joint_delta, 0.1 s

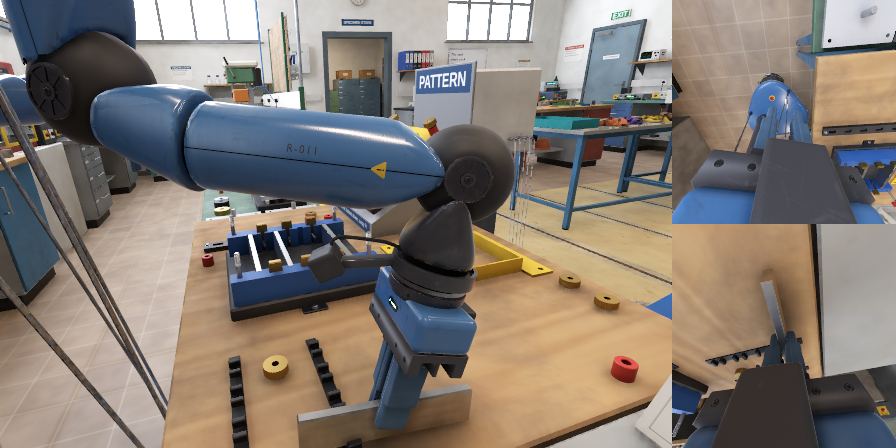R joints 65 -6 89 -7 -97 -24, 167 -461 35, -20 16 -97, -65 -76 1, 10. L joints 18 -13 122 0 -109 22, 335 299 173, 1 0 -100, 64 -77 1, 22. Torso joints 845. Base. Camera -64 -588 313, 74 58 -34, 60 -80 -4

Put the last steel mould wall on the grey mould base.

R501495523499482498490 L502500499501500498500 B500500500
